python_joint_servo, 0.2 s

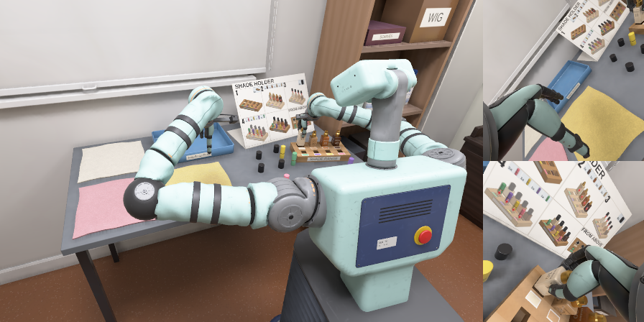R joints 92 42 -58 84 80 -102 99, 676 -96 98, -1 -1 -100, 99 -14 -1, 25, tips 13 19 104, 17 56 105, 4 56 106. L joints 7 95 41 125 119 -100 71, 450 364 231, 0 0 -100, -100 0 0, 81, tips 13 10 103, 18 -89 104, 3 -89 105. Torso joints 120. Base. Camera -341 476 707, 79 -23 -56, -25 -97 4
right.servo_j([1.609, 0.731, -1.020, 1.472, 1.395, -1.789, 1.721])
right.gripper.move(0.025)
right.move_thumb(0.013, 0.019, 0.104)
right.move_index(0.017, 0.056, 0.105)
right.move_middle(0.004, 0.056, 0.106)
left.servo_j([0.121, 1.662, 0.719, 2.183, 2.073, -1.753, 1.244])
left.gripper.move(0.081)
left.move_thumb(0.013, 0.010, 0.103)
left.move_index(0.018, -0.089, 0.104)
left.move_middle(0.003, -0.089, 0.105)
torso.move(0.120)
base.move(0.000, 0.000, 0.000)

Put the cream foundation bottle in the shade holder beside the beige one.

right.servo_j([1.614, 0.720, -1.025, 1.450, 1.401, -1.793, 1.696])
right.gripper.move(0.010)
right.move_thumb(0.015, 0.036, 0.100)
right.move_index(0.017, 0.046, 0.102)
right.move_middle(0.004, 0.049, 0.103)
